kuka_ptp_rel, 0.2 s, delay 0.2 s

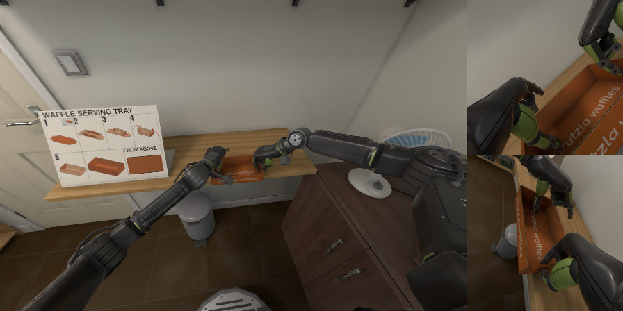R joints 85 49 -98 88 102 -42 -25, 545 -181 31, 2 2 -100, 56 83 3, 0, tips 13 39 122, 17 54 123, 6 45 62, -10 43 56, -22 42 51. L joints 43 17 -55 92 3 -42 44, 605 -32 44, 51 -26 -82, -74 36 -57, 61, tips 13 4 123, 15 -99 125, 6 -44 75, -10 -40 66, -21 -39 59. Torso joints 409. Base. Head -7 42. Camera 102 -11 525, 74 -9 -67, -12 -99 0

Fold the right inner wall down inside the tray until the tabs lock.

R: PTP_REL {A1 -0.25, A2 0.02, A3 0.06, A4 0.16, A5 0.01, A6 0.28, A7 -0.06}
R: SET_thumb({thumb_x -3.6, thumb_y -10.0, thumb_z 2.4})
R: SET_index({index_x -0.6, index_y 7.5, index_z 2.0})
L: PTP_REL {A1 0.79, A2 0.25, A3 0.11, A4 1.09, A5 1.03, A6 -1.30, A7 -0.40}
L: GRIP(74.2)
L: SET_thumb({thumb_x 1.8, thumb_y 0.4, thumb_z 0.7})
